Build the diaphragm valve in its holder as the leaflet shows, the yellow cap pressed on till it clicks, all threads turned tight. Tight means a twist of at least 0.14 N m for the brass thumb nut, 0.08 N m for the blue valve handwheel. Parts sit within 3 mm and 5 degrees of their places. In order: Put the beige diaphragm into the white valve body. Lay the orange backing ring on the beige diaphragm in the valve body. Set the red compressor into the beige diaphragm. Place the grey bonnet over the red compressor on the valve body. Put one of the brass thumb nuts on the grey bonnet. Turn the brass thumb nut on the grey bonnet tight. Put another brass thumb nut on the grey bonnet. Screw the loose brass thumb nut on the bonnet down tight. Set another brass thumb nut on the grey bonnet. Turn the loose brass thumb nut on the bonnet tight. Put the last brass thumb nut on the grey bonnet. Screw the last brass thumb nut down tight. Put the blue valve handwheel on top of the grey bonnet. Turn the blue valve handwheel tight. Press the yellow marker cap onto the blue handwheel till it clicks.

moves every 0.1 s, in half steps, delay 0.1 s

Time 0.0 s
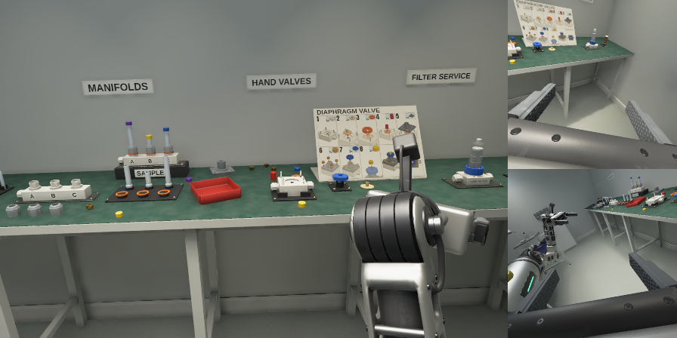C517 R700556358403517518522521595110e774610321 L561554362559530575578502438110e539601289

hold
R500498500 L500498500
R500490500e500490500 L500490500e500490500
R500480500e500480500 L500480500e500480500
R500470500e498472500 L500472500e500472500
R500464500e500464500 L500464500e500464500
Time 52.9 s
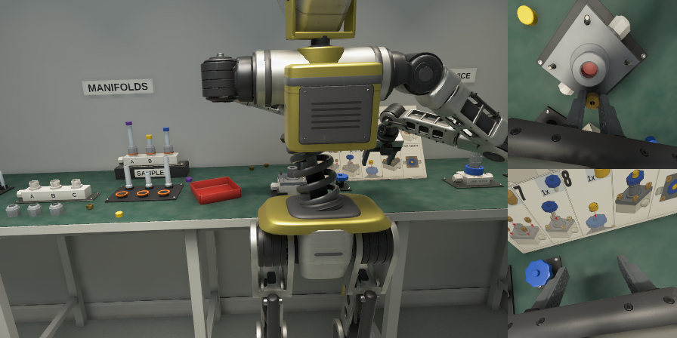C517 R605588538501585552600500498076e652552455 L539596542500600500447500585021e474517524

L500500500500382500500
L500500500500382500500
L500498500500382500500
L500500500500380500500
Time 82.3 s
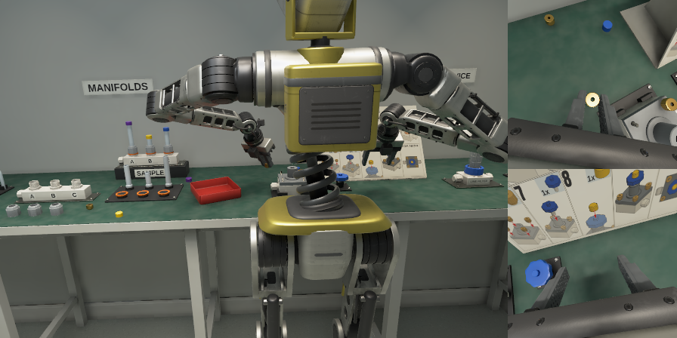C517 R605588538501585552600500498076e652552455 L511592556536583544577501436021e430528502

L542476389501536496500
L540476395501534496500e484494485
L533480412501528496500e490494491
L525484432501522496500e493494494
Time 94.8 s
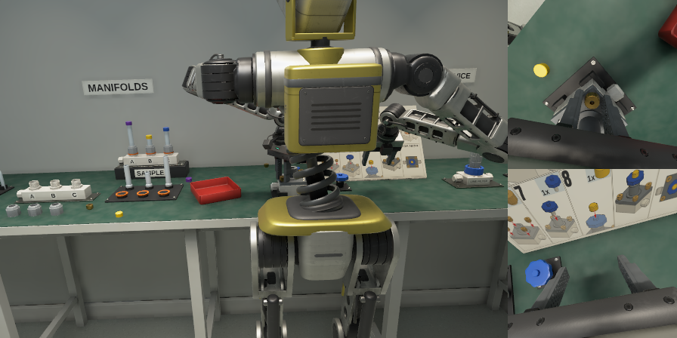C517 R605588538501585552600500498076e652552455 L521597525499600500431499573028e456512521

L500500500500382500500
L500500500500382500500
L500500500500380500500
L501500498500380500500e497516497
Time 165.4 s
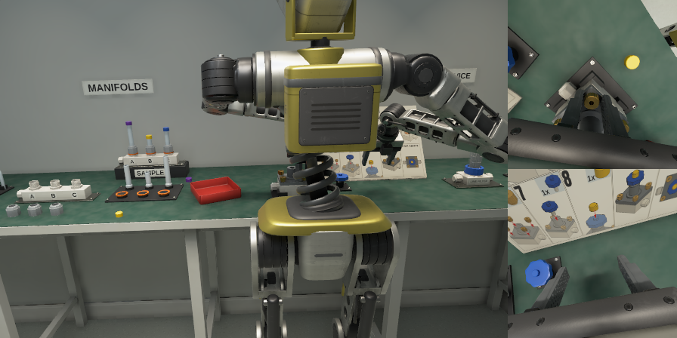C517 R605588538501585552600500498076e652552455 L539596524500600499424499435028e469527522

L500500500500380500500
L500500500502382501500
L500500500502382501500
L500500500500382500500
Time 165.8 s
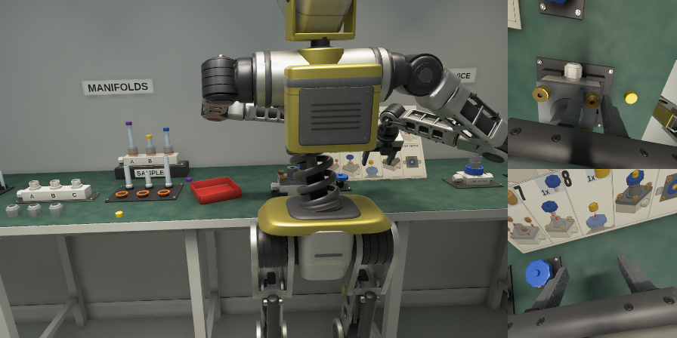C517 R605588538501585552600500498076e652552455 L539596524500600500492500400028e468531520

L500500500500380500500
L500500500499380502500
L500500500499380502500
L500500500500382500500
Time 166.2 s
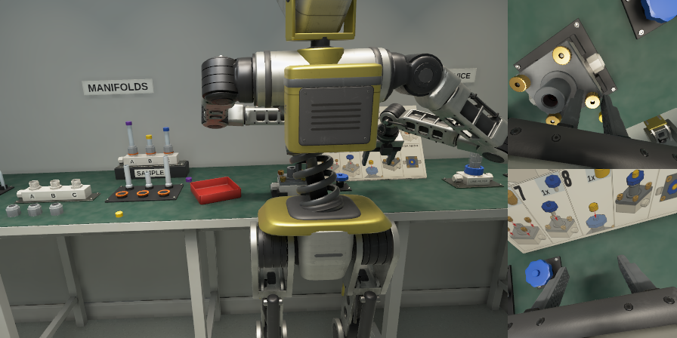C517 R605588538501585552600500498076e652552455 L539596524500600499580500440028e467537518

L500500500500382500500
L500500500500380500500
L502500501500380500500
L500500500499382502500
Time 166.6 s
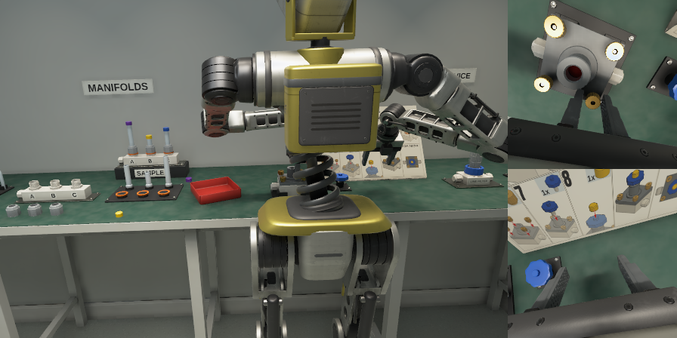C517 R605588538501585552600500498076e652552455 L539596524500600499597500526028e467543515

L500502500499382502500
L500502500502434501486
L501500498500530500500
L500498500500596500500
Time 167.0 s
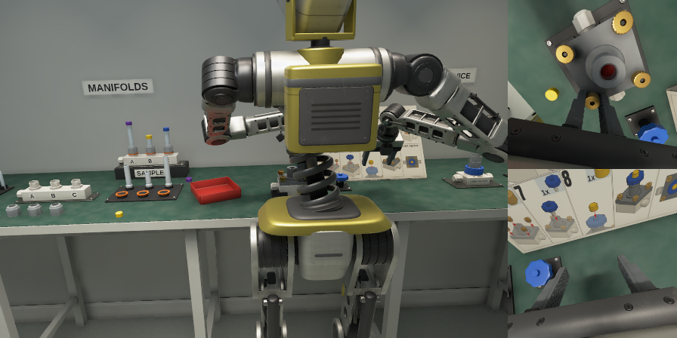C517 R605588538501585552600500498076e652552455 L539597524500600500563500578021e468549512

L500498500500618500500
L500498500500620500493
L500498500500618500504
L500498500500618500500
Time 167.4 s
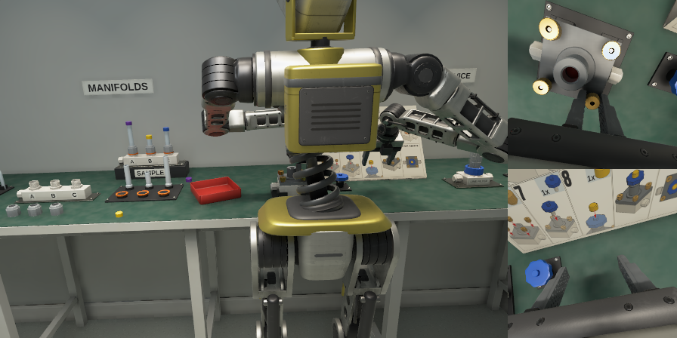C517 R605588538501585552600500498076e652552455 L539597524500600499600500498021e468542516

L500498500501620498500
L500498500501620498500
L500498500500620500500
L500498500500620500500
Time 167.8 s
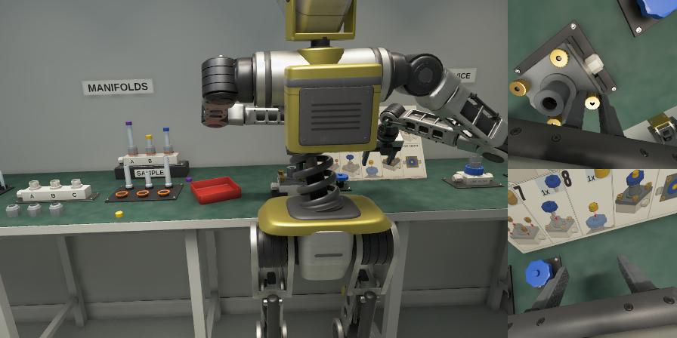C517 R605588538501585552600500498076e652552455 L539597524500600500561500421021e467536518

L500498500498618499500
L500498500498618499500
L500498500500620500500
L500498500500620500500
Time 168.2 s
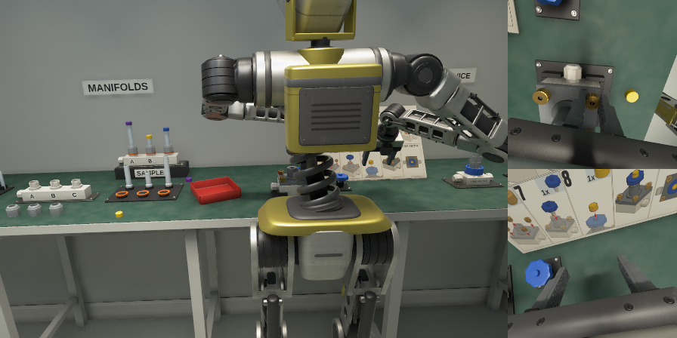C517 R605588538501585552600500498076e652552455 L539597524500600500476500403021e468531520

L500498500498618499500
L500498500500620500500
L500498500500620500500
L500498500498620499500
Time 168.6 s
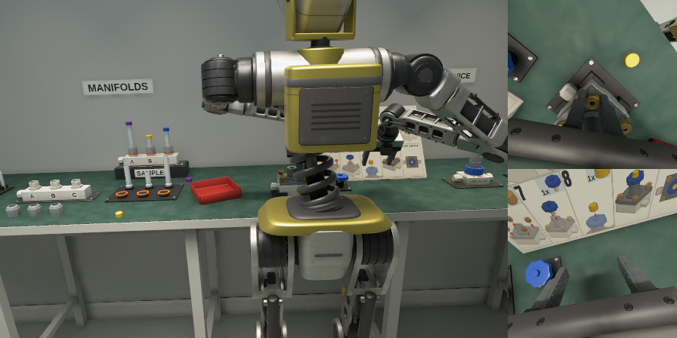C517 R605588538501585552600500498076e652552455 L539597524500600500409500458021e469526522

L500498500498618499500
L500498500501618498500
L500498500501620498500
L500498500500620500500
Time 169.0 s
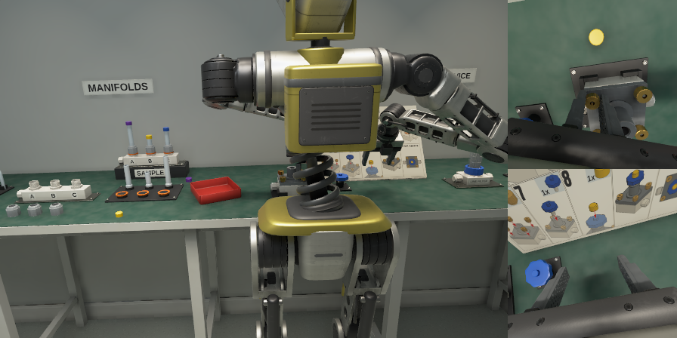C517 R605588538501585552600500498076e652552455 L539597524500600500411500545021e470522523

L500498500500620500500
L500498500500592500500
L500498500500544500500
hold
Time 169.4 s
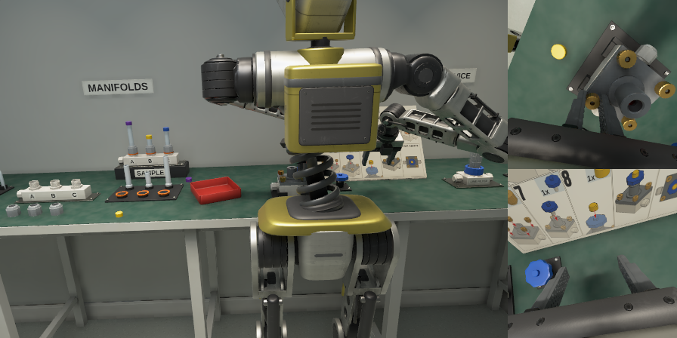C517 R605588538501585552600500498076e652552455 L539597524500600500461500592021e471519523

L500498500500502500500
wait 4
L500496500
hold
hold
L500496500500450500510
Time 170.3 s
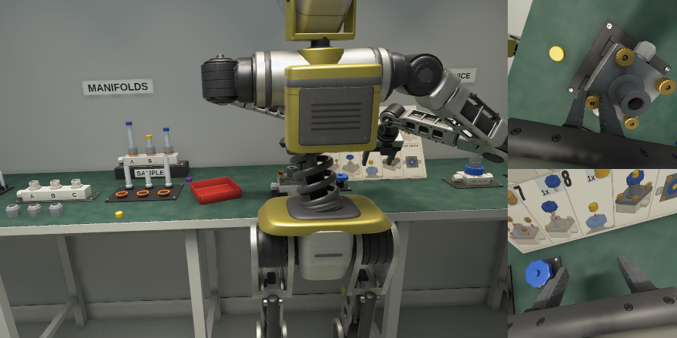C517 R605588538501585552600500498076e652552455 L539597524500600500466500594021e471519523

L500496500500400500507
L498496499500382500500
L498500499500380500500
L500502500499380502500
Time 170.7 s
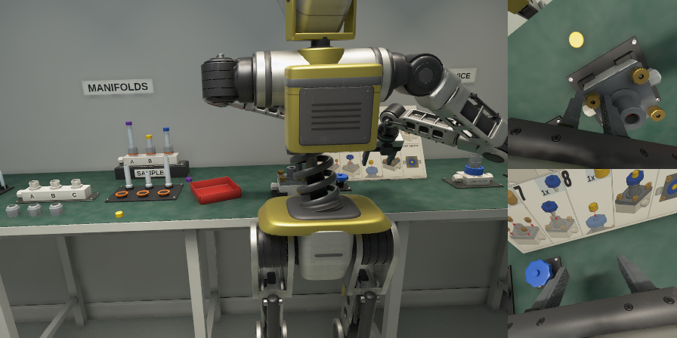C517 R605588538501585552600500498076e652552455 L539596524500600500420500560028e470521523

L500500500499380502500
L500500500500382500500
L500500500500382500500
L500500500500380500500
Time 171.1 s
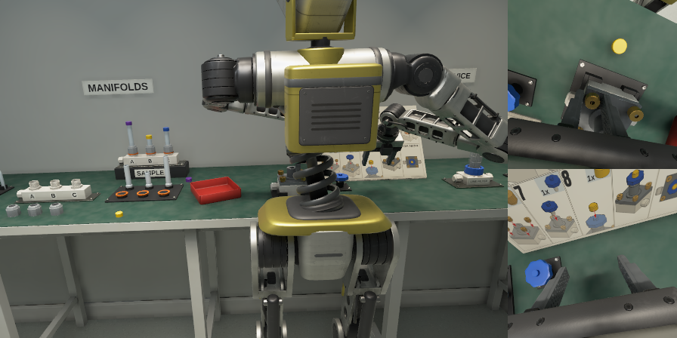C517 R605588538501585552600500498076e652552455 L539596524500600499401499485028e469525522

L500500500500380500500
L500500500500382500500e497514495
L500500500500382500500
L500500500501380502500
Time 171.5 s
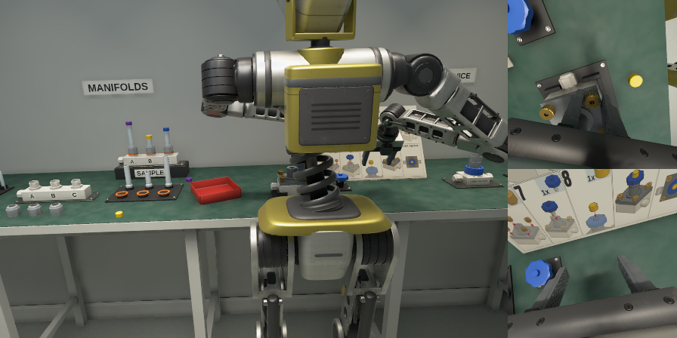C517 R605588538501585552600500498076e652552455 L539596524500600499460499409028e468529521

L501502498499380502500
L500500500500382500500
L500500500500382500500
L500500500500380500500
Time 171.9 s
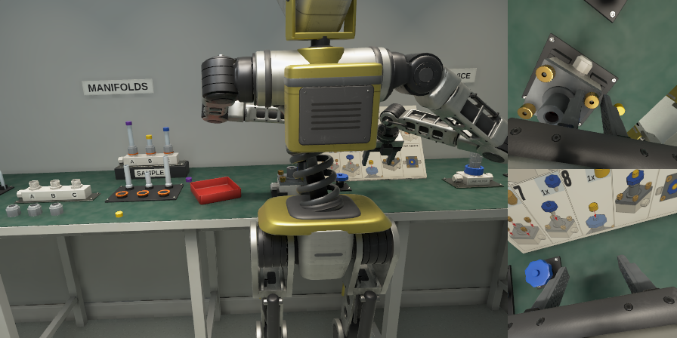C517 R605588538501585552600500498076e652552455 L539596524500600499546499411028e468533519

L500500500501380502500
L500500500499380502500
L500500500500382500500
L499500502502382501500
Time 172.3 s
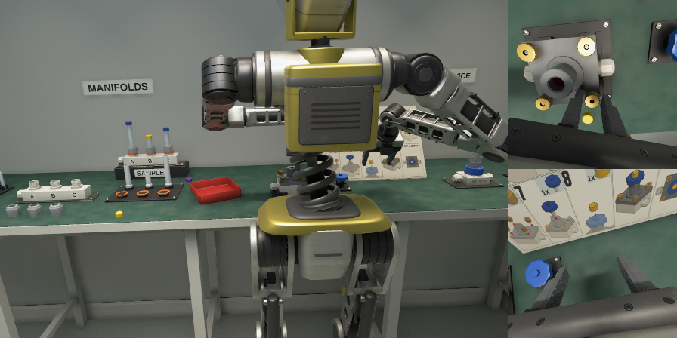C517 R605588538501585552600500498076e652552455 L539596524500600499598500481028e468539517

L500500500500380500500
L501500498500380500500
L500500500499398502486
L500500500499482502500
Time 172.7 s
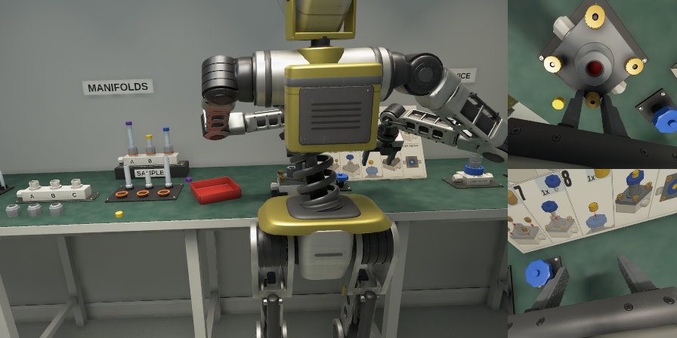C517 R605588538501585552600500498076e652552455 L539596524500600500576500565028e468546514

L500502500500570500500
L501502498500610500500
L500502500500618500500
L500502500500620500500
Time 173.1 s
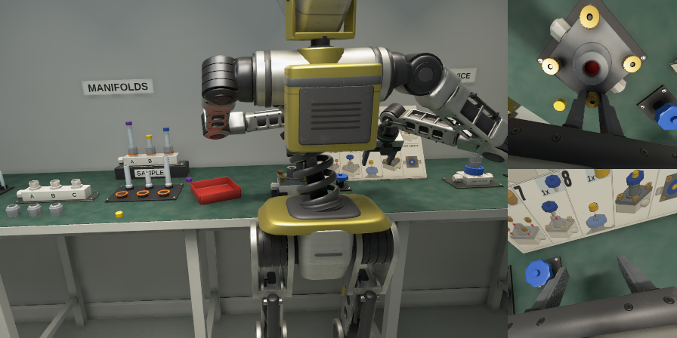C517 R605588538501585552600500498076e652552455 L539596524500600500591500542020e468544515

L500502500500620500500
L500502500498620499500
L501500498498620499500
L501500498501620498500
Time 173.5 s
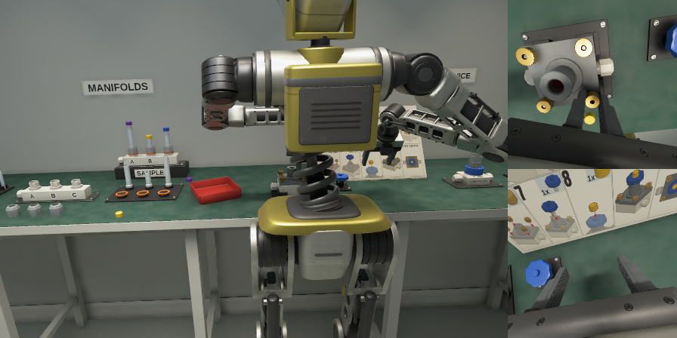C517 R605588538501585552600500498076e652552455 L539596524500600500589500455020e468537518

L501500498501620498500
L501500498498618499500
L500500500498618499500
L500500500498620499500
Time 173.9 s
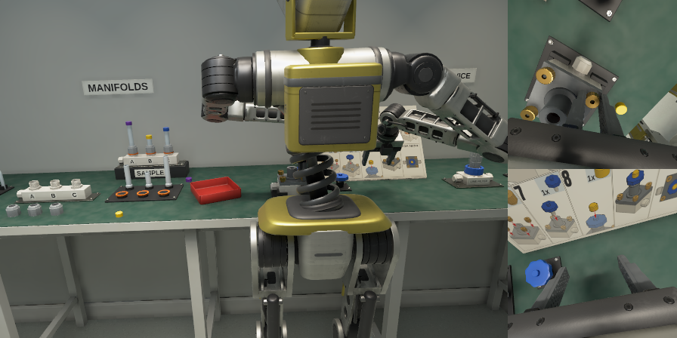C517 R605588538501585552600500498076e652552455 L539596524500600500531500405020e468532520

L500500500500620500500
L501500498500620500500
L501500498498620499500
L501500498498618499500
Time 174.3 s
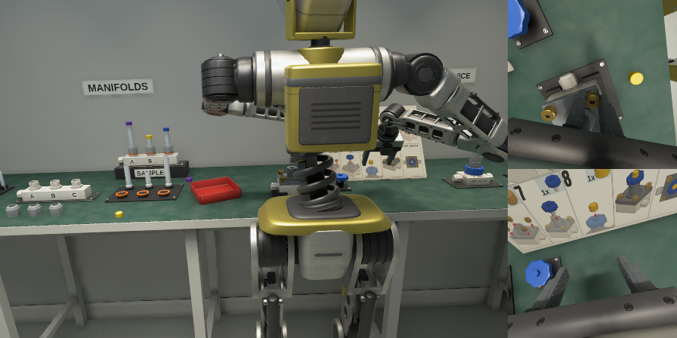C517 R605588538501585552600500498076e652552455 L539596524500600500445500416020e469527522

L501500498500618500500
L501500498500620500500
L500500500498620499500
L500500500498620499500
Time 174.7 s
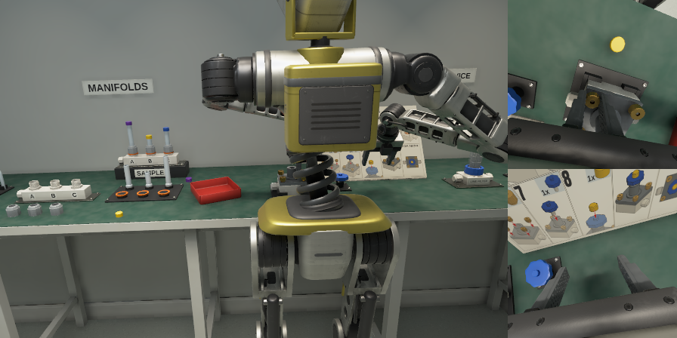C517 R605588538501585552600500498076e652552455 L539596524500600500400500502020e470523523

L500500500500620500500
L500500500501620498500
L500500500499610498500
L500500500500568500500
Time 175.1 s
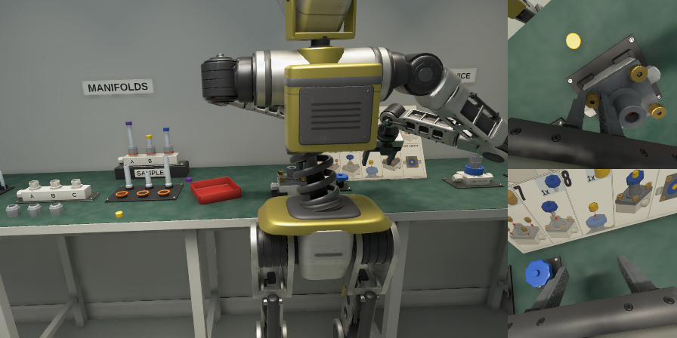C517 R605588538501585552600500498076e652552455 L539596524500600500439500579020e471519523

L500500500500526500500
hold
hold
hold
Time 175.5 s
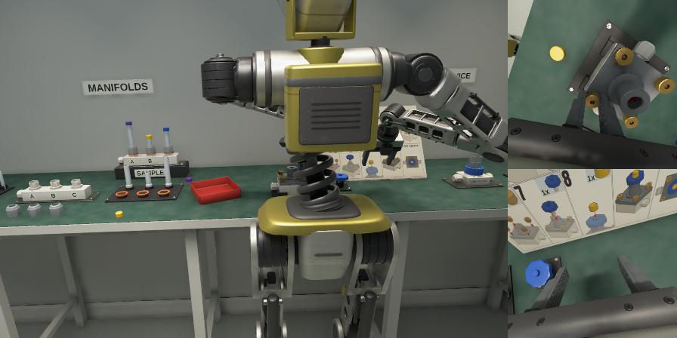C517 R605588538501585552600500498076e652552455 L539596524500600500467500594020e471518524

hold
hold
L500502500
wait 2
L500502500500450500510
L500502500500400500508
L500502500500382500500
L500500500500380500500
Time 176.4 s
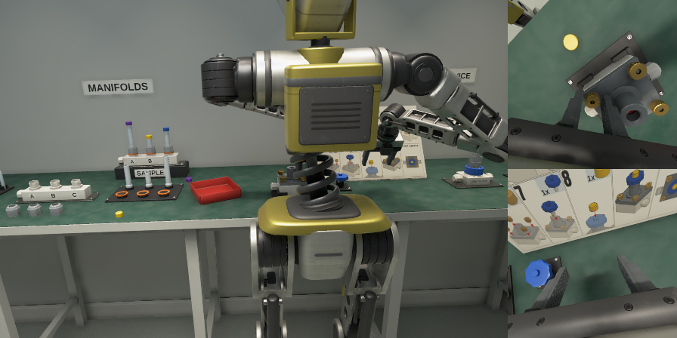C517 R605588538501585552600500498076e652552455 L539596524500600500427500568028e470520523

L500500500499380502500
L500500500500380500500
L500500500500380500500
L498500499500380500500
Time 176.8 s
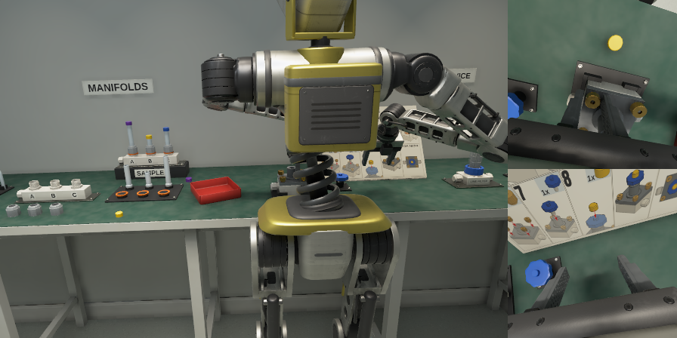C517 R605588538501585552600500498076e652552455 L539596524500600500401500485028e470523522

L500500500500380500500
L500500500500382500500
L500500500500382500500
L500500500500380500500
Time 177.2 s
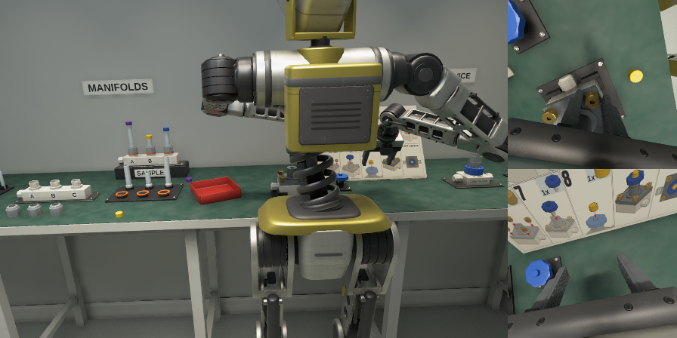C517 R605588538501585552600500498076e652552455 L539596524500600499450500414028e468528521

L500500500499380502500
L500500500499382502500
L500502500502382501500e502518494
L500500500502380501500
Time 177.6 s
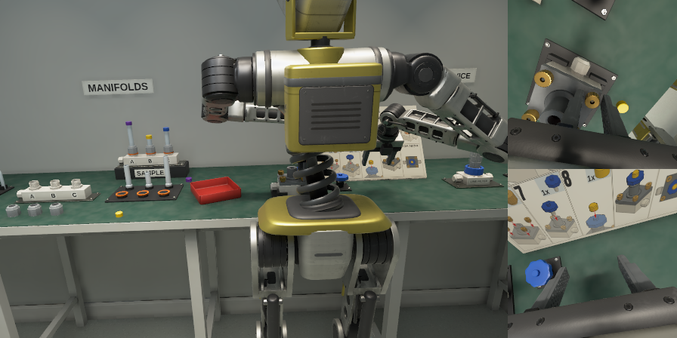C517 R605588538501585552600500498076e652552455 L539596524500600499536499407028e468533520

L500500500500380500500
L500500500500382500500
L500502500500382500500
L500500500500380500500
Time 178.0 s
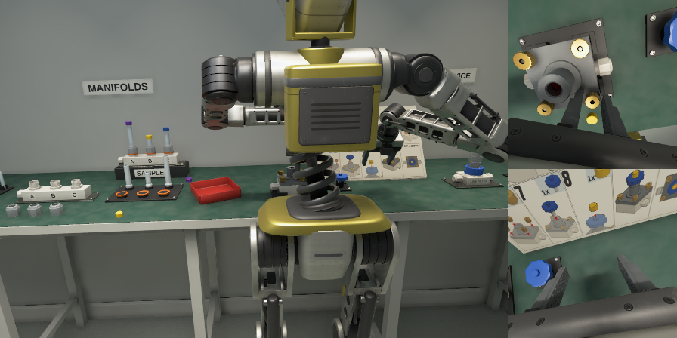C517 R605588538501585552600500498076e652552455 L539596524500600500591500459028e467538518

L500500500499380502500
L500500500499382502500
L500500500500382500500
L500500500500396500486
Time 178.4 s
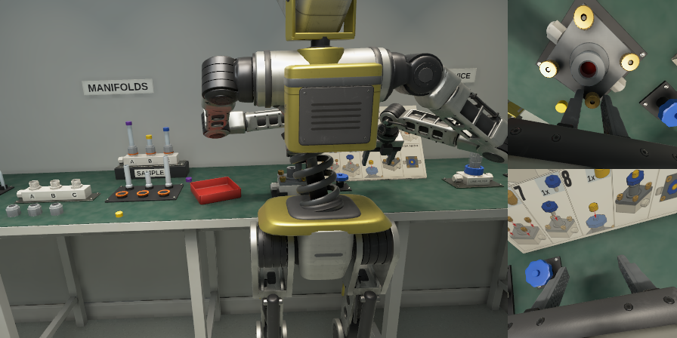C517 R605588538501585552600500498076e652552455 L539596524500600499589501546028e468544515

L500500500500480500500
L502500501500570500500
L501500498500612500500
L501500498500620500500
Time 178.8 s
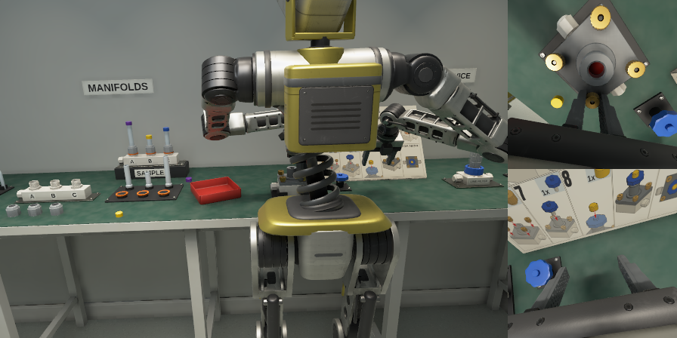C517 R605588538501585552600500498076e652552455 L539596524500600499586500552020e468545514

L501500498500620500493
L501500498501618498504
L501500498501618498500
L500500500500620500500
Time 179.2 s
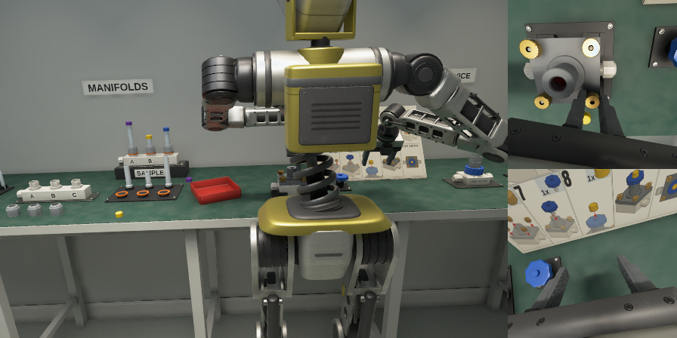C517 R605588538501585552600500498076e652552455 L539596524500600500594500466020e468539517

L500500500500620500500
L500500500500620500500
L500500500498620499500
L500500500498618499500
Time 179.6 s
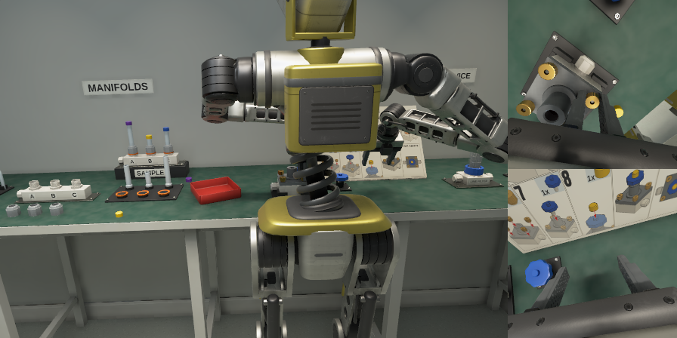C517 R605588538501585552600500498076e652552455 L539596524500600500531500405020e468533520

L500500500500618500500
L500500500500620500500
L500500500500620500500
L500500500500620500500
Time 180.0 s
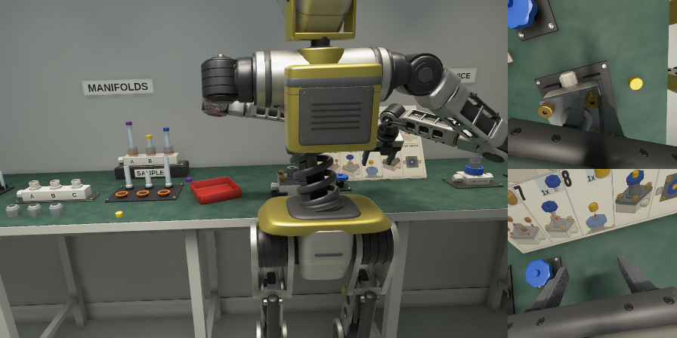C517 R605588538501585552600500498076e652552455 L539596524500600500445500416020e469528521

L500500500498620499500
L500500500498618499500
L500500500501618498500
L499500502501620498500
